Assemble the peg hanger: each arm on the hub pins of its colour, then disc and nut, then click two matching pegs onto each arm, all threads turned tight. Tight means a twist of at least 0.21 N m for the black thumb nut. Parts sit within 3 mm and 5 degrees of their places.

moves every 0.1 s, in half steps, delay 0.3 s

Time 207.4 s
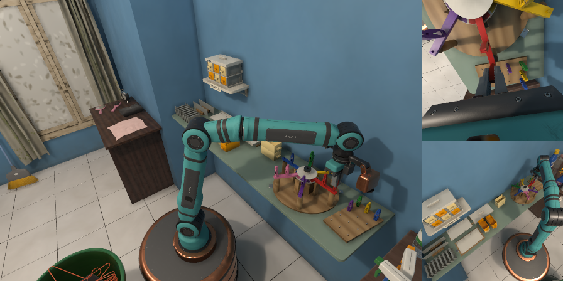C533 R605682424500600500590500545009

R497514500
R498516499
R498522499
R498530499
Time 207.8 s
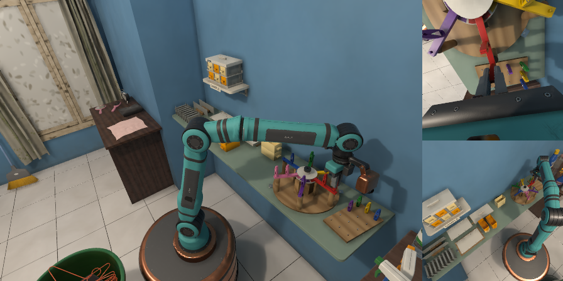C533 R605683424500600500590500545009

hold
R497520500
R497508500
R497498500
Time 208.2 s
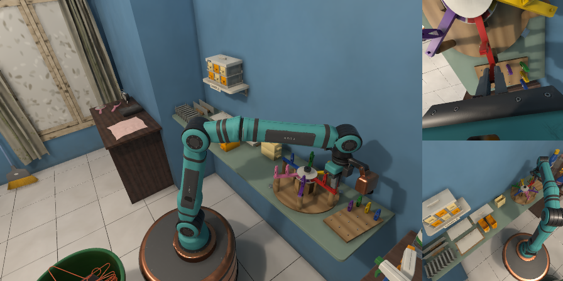C533 R605685424501600500590499545009

R497496500
hold
hold
hold
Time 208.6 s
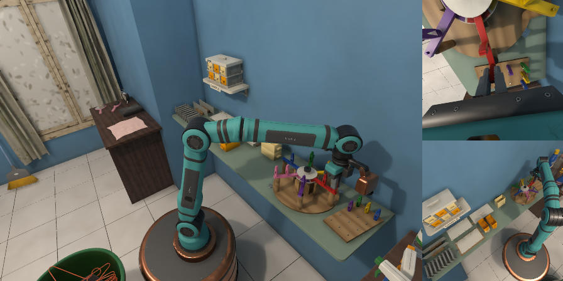C533 R605685424500600500590500545009

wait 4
R499496502
R502496504
R505496507
R508498506
R506498505
R505498504
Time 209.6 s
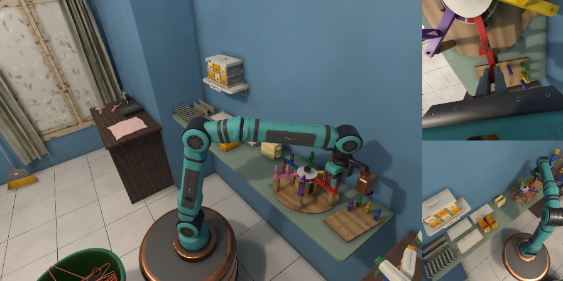C533 R605685424500600500589500545009

hold
hold
hold
hold
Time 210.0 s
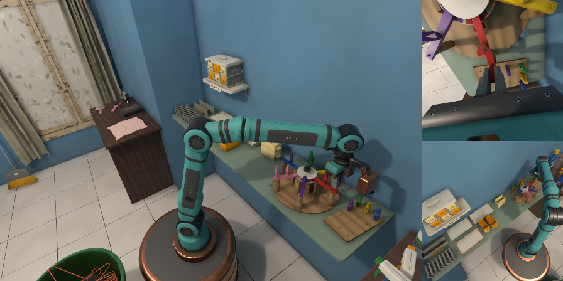C533 R606685425500600499589501545009

R502496504
hold
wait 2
R500498503501500498510
hold
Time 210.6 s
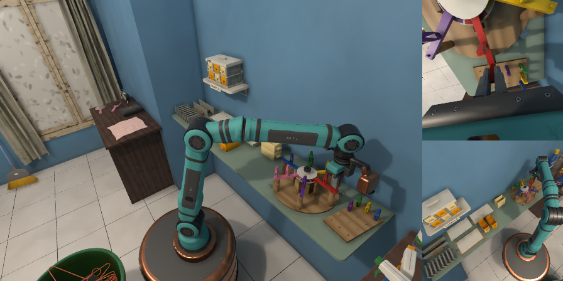C533 R606685425499600499589501545009

hold
hold
hold
hold
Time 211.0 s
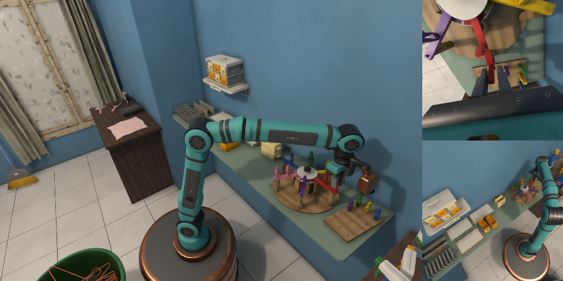C533 R607685425500600500589501545019

R500492500
R500486500
R497476500
R497464500
R496436499
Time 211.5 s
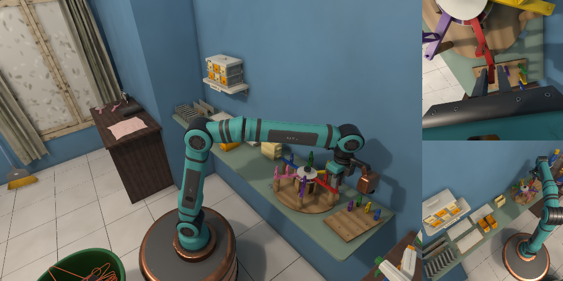C533 R607685425500600500589500545019

R495420491
R490446461498502499500
R493496435500502500503
R529544439500504500500
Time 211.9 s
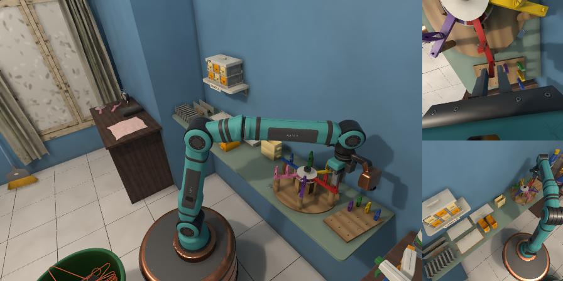C533 R607679425500600500589500545019

R573566464
R589584495500504500500
R575592509500504500500
R541582510
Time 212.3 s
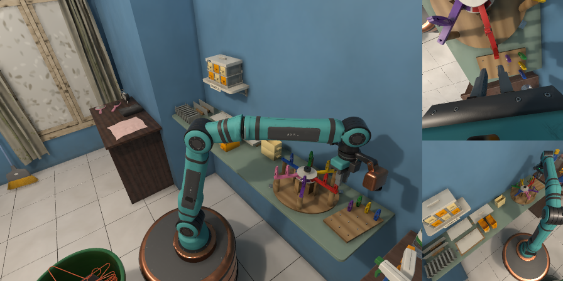C533 R606675416500600500590500544022

R516564505
R502540501
R497526500
R497512500
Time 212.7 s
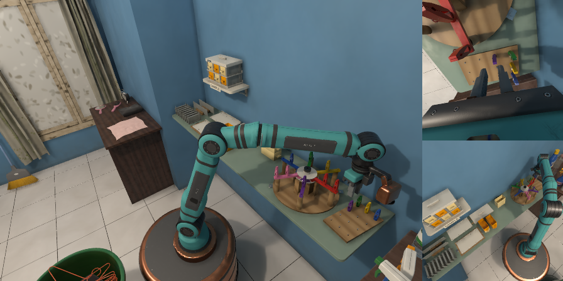C533 R620691416500600500591500542022

hold
hold
hold
R499504502
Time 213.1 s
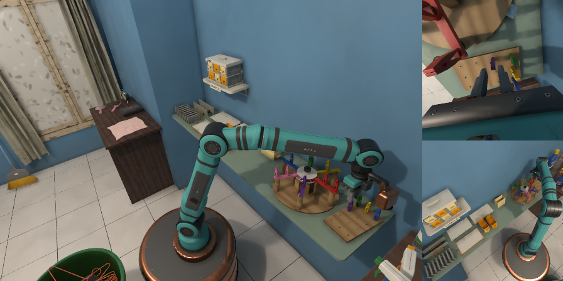C533 R621697416500600500591500541022

R499512502
R499528502
R499538502
R497542500
R498538499
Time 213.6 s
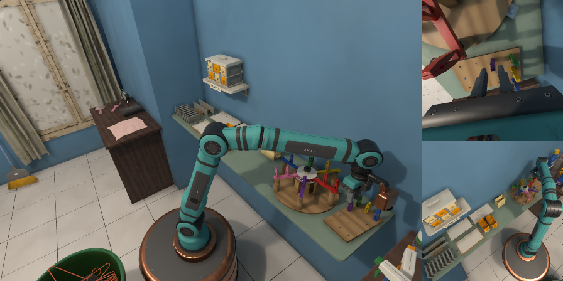C533 R621698416500600500591500541022

R497528500
R500516500
R499506502
hold
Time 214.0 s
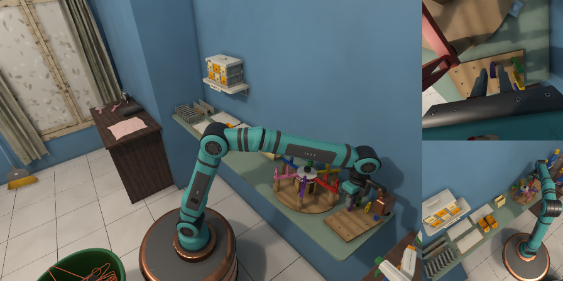C533 R621705416500600500591500541022

hold
R497498500500500500478
hold
hold
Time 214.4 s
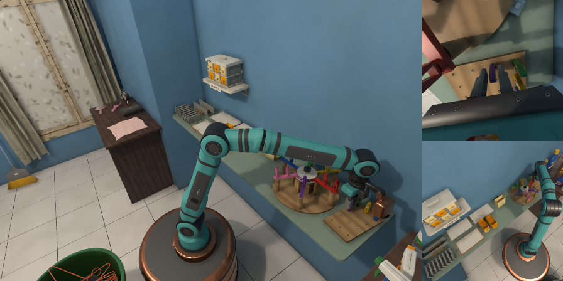C533 R621708416500600500591500541022

hold
hold
hold
hold
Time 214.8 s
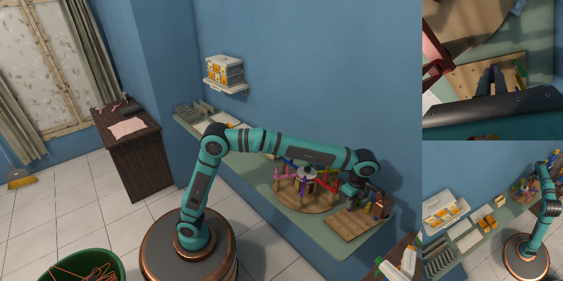C533 R621708416500600500591500541009

hold
R500498500
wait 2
R499494502
R499488502
R497478500
R497462500
R490434500
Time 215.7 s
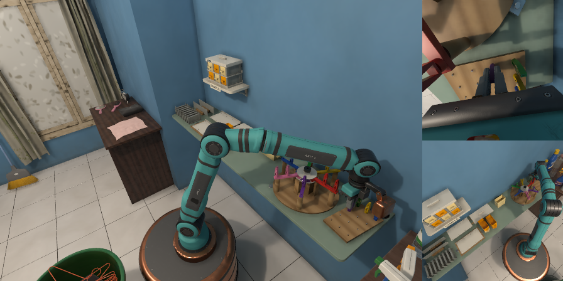C533 R621708416500600500591500541009

R477408497
R438404491500498500500
R402418485
R369440487500498500500
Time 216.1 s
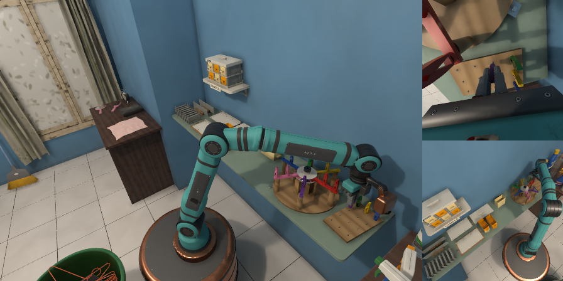C533 R620700416500600500591500541009

R357458493500496500500
R354466503
R355468514499496502500
R368464530
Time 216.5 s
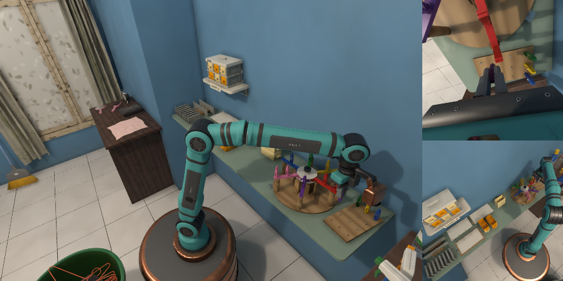C533 R603687414501600500591499542009

R387466542
R421480544500498500500
R454498538
R481510523
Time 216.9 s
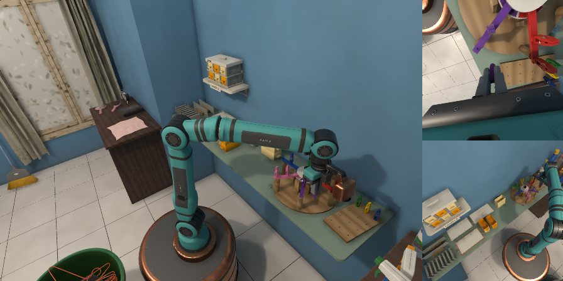C533 R579681417501600500590500544009

R493512512
hold
hold
hold
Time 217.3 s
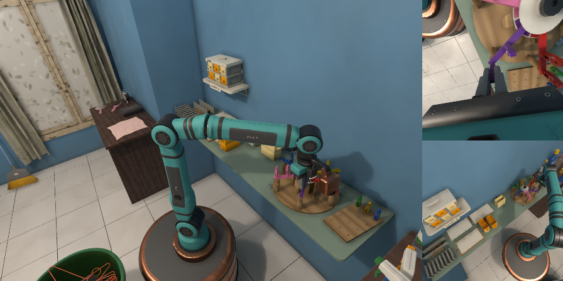C533 R571681423500600500589500545009

R499500502
R499504502
R499508502
R498510499
R498514499
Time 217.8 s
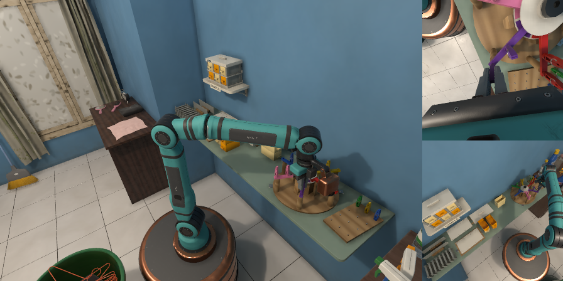C533 R571682423500600500589500545009

R498516499
R499520502
R499524502
R499522502
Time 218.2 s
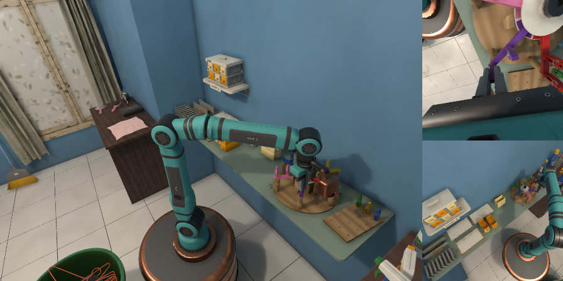C533 R571684423500600500589500545009

hold
R497508500
R497500500
R497498500
hold
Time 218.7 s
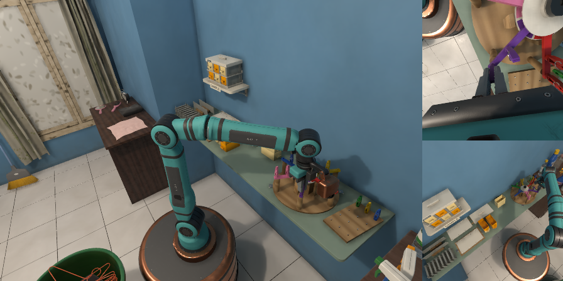C533 R571685423501600500589500545009

hold
R497498500500500500510
hold
hold
hold
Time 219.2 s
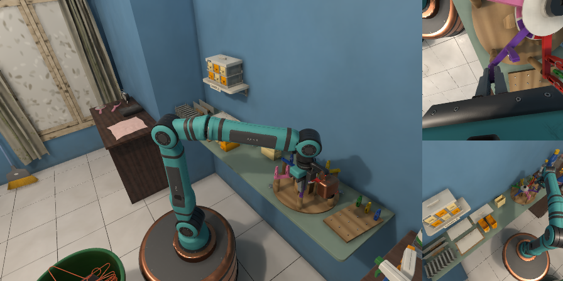C533 R571685423500600500589500545009

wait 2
R499492502
R499484502
R499472502
R500454500
R503418497
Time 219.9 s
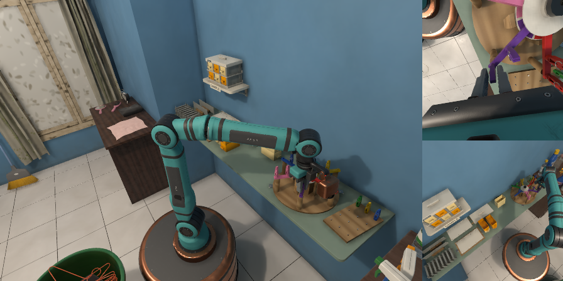C533 R571685423500600500589500545019

R512392492503500503500
R550414476507502503500
R594464463512502507500
R634510464518502509500
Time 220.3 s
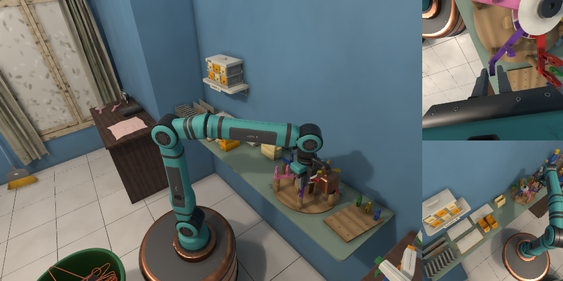C533 R571678423500600500589500545019

R651530478520502511500
R654532493522502510500
R656532504522502510503
R655532514522502510500
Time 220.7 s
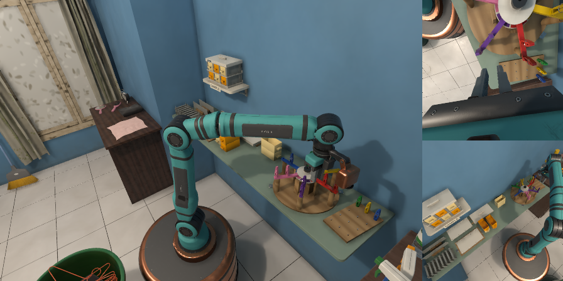C533 R585668418497600506590500544019

R652540522521504509500
R628568526519504508500
R596596524518502507500
R554602515512502504500
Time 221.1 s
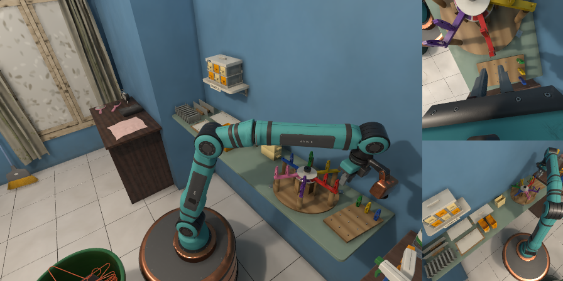C533 R612674417490598519590501543022

R525586507509502502500
R505554504
R502532501
R500516500
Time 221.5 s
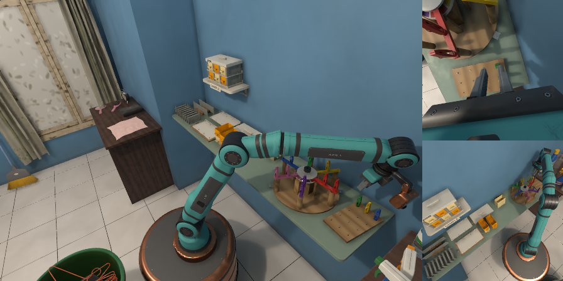C533 R631688421486595529591501542022

hold
hold
hold
R499504502
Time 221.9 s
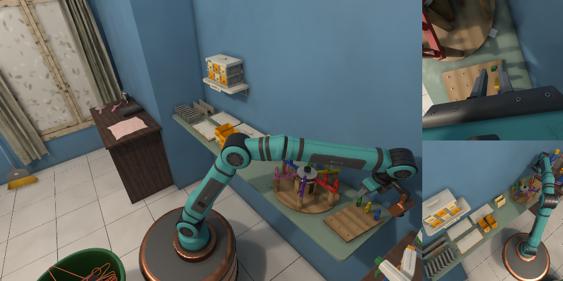C533 R632696421486594531591500541022

R497512503
R496526502
R497536500
R497540500
R500538500
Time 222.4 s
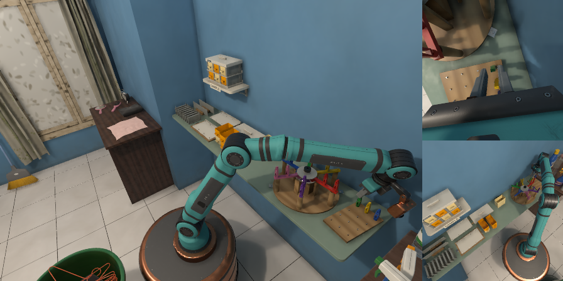C533 R632698421486594531591500541022

R499528502
R499518502
hold
hold
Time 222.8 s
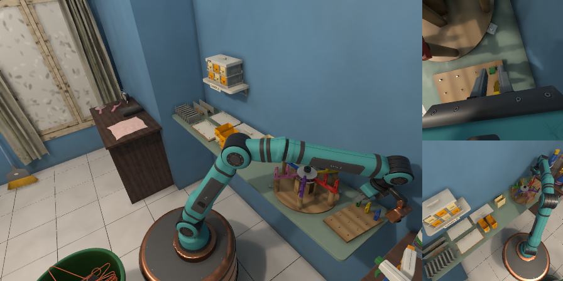C533 R632705421486594531591500541022

hold
R497496500500500500478
hold
hold
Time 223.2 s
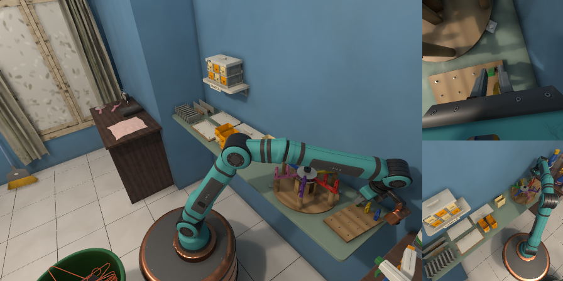C533 R632707422486594531591500541022

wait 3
R499494502
R499486502
R497474500
R489458501500496500500
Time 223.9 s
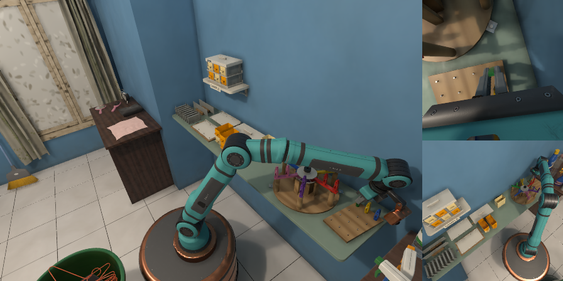C533 R632707421486594531591500541009

R462434500500478500500
R429412499500454500500
R401406482498428499500
R388412467498412499500
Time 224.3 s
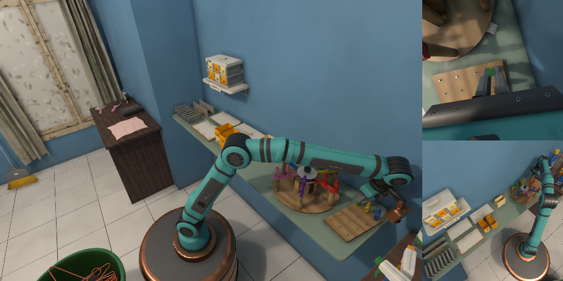C533 R632704421486594531591500541009

R389432457499402502500
R395444462499398502500
R405452490499396502500
R414456524499396502500
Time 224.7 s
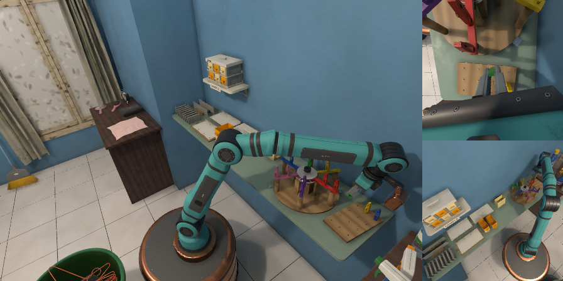C533 R617689419477594524570499571009

R430458552499396502500
R443464567499398502500
R455466572500398500500
R463468575500398500500
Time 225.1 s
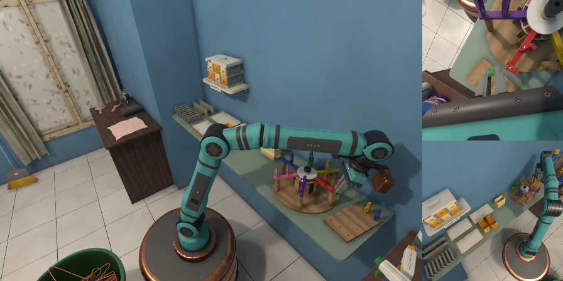C533 R600680416467594505515500599009

R471468577500398500500
R480470579500398500500
R489472581502398501500
R496472584502398501500
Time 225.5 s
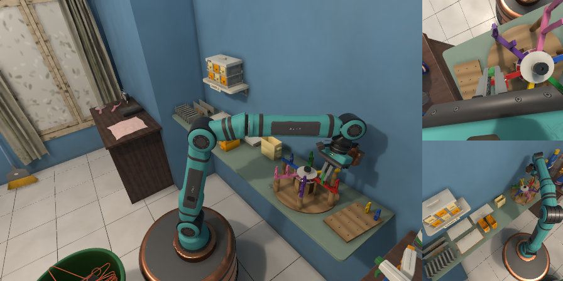C533 R592674428470594484454500589009

R504470588502398501500
R511470591501398498500
R520472593501398498500
R529472595501398498500
